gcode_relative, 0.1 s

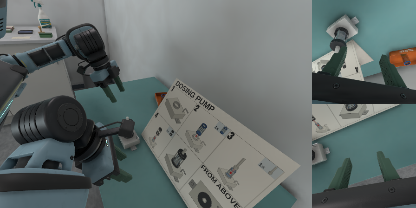R 496 -235 168, 47 2 -88, 4 -100 0, 50. L 527 73 184, 35 -13 -93, 57 81 10, 64. Base. Camera 477 -435 515, 33 73 -60, 93 -35 9

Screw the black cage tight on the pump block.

M2
